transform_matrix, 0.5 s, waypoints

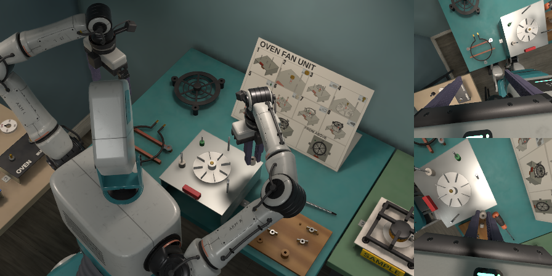R 472 -79 1005, 0 -1 -100, 92 -39 0, 20. L 249 277 1184, 0 0 -100, 0 -100 0, 128. Base. Camera -348 -733 2419, 43 45 -79, 73 -69 1
right matrix: 0.390 0.921 -0.004 0.472 0.921 -0.390 -0.008 -0.079 -0.009 -0.001 -1.000 1.005; gripper: 0.020
left matrix: 1.000 0.001 0.000 0.249 0.001 -1.000 0.001 0.277 0.000 -0.001 -1.000 1.184; gripper: 0.128
base: 0.000 0.000 0.000

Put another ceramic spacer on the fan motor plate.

right matrix: 0.390 0.921 -0.001 0.483 0.921 -0.390 -0.005 0.028 -0.005 0.001 -1.000 1.033; gripper: 0.000
left matrix: 1.000 0.001 0.000 0.249 0.001 -1.000 -0.001 0.278 0.000 0.001 -1.000 1.184
